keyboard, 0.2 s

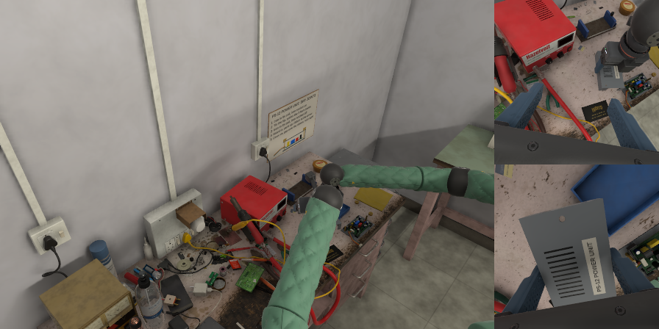R 311 1015 1047, -1 100 0, 96 1 28, 78. L 203 800 862, -4 74 67, 100 0 7, 84. Base. Camera 1095, 0 59 81, 100 0 0

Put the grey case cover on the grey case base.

R> d44 r2 w3 e18 x9
